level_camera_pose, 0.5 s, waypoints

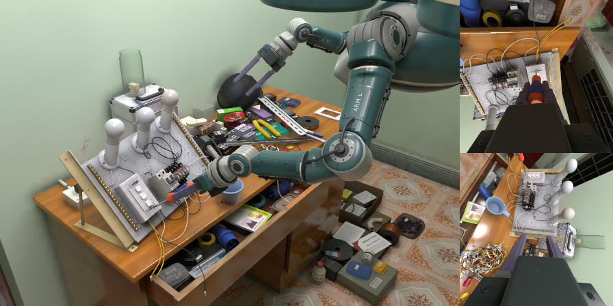R 41 477 1197, -71 69 -15, -69 -63 35, 42. L -120 632 865, -67 65 37, -54 -8 -84, 25. Camera 909, 0 51 86, 100 0 0
R510619549429569485431437535042 L470658466433565537446492416025

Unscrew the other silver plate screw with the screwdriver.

R510619549430569485431437535042 L470658466434565539432427507000
